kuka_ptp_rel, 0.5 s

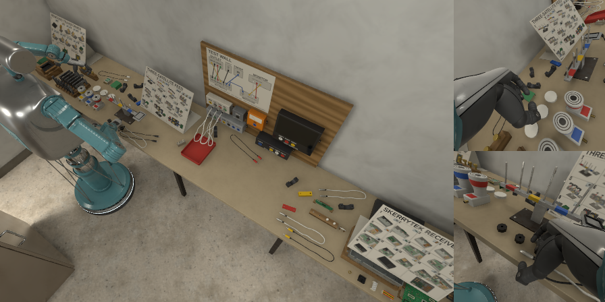R joints 9 61 -65 128 -6 -39 88, 275 -145 20, -6 42 -91, 99 15 0, 34, tips 15 14 113, 16 80 112, 6 44 73. L joints 82 71 -93 124 72 -41 35, 415 206 198, -13 -23 -97, -88 47 1, 10, tips 18 -29 106, 17 -66 108, 7 -43 74. Torso joints 366. Base. Camera -188 -1362 1418, 45 30 -84, 56 -83 1

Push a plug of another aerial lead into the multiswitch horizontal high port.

R: PTP_REL {A1 0.56, A2 0.25, A3 -0.93, A4 1.69, A5 0.74, A6 -2.82, A7 -1.95}
R: GRIP(44.4)
R: SET_thumb({thumb_x 0.5, thumb_y -1.8, thumb_z 1.9})
R: SET_index({index_x 0.1, index_y 2.7, index_z 3.4})
L: GRIP(10.8)
